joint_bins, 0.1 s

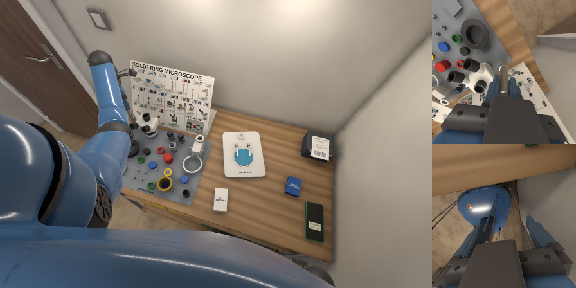R joints 8 -53 136 0 -80 -8, 136 -221 59, 5 0 -100, 0 -100 0, 94. L joints 38 45 58 0 -103 98, 550 589 188, 0 0 -100, 69 72 0, 22. Torso joints 743. Base. Camera 96 21 853, 49 15 -86, 30 -95 0

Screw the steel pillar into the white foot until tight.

127 128 128 128 128 129 255 128 129 128 128 127 128 31 128 128 128 128
